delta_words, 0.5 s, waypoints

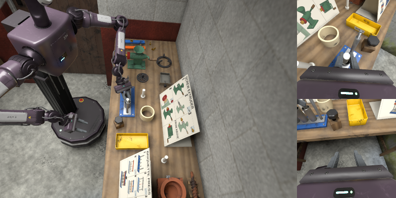R -276 1086 463, 71 71 3, 4 0 -100, 47. L -20 1053 667, 38 70 -60, -85 0 -53, 19. Base. Camera 1162, 10 83 54, 99 -12 0

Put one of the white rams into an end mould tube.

R right 0 tipaway 0 L down 2 away 1 tipaway 0 open 12 B500500500
